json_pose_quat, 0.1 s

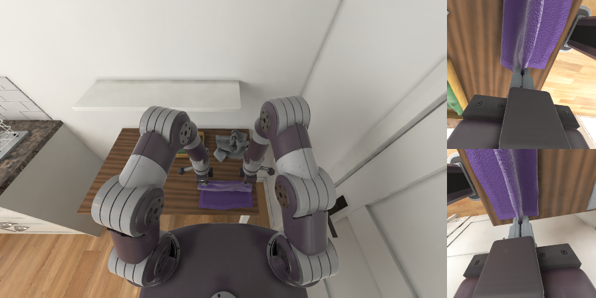R 381 -115 112, 1 1 -100, 100 0 1, 7. L 378 92 114, -1 0 -100, -100 1 1, 6. Base. Head 0 52. Camera 18 0 843, 61 0 -79, 0 -100 0
{"right": {"position": [0.381, -0.115, 0.112], "rotation": [0.000, -0.706, -0.708, -0.006], "gripper": 0.007}, "left": {"position": [0.378, 0.092, 0.114], "rotation": [0.004, 0.703, -0.711, -0.005], "gripper": 0.006}, "base": [0.000, 0.000, 0.000], "head": [0.001, 0.908]}

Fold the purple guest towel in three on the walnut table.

{"right": {"position": [0.399, -0.115, 0.124], "rotation": [0.000, -0.706, -0.708, -0.005], "gripper": 0.004}, "left": {"position": [0.396, 0.092, 0.125], "gripper": 0.004}}
